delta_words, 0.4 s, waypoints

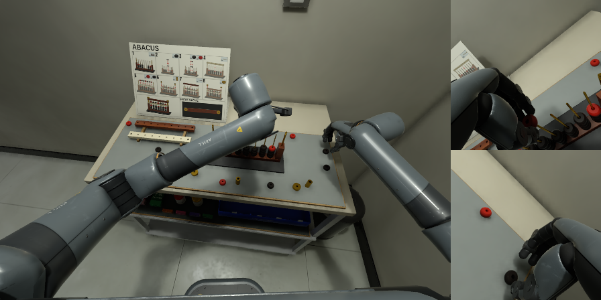R 392 570 473, 0 100 1, -5 -1 100, 34, tips 16 21 123, 26 72 124, 6 72 125, -13 40 67. L 77 450 449, 0 100 0, -12 0 -99, 17, tips 16 -27 124, 25 -60 125, 6 -60 125, -13 -41 61. Camera 634, 0 79 62, 100 0 0

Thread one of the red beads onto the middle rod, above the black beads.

R right 0 open 1t500500500i500501500m500501500r500500500 L right 1 down 26 away 1 tipaway 0 close 15t500494499i500503499m500502498r500500501
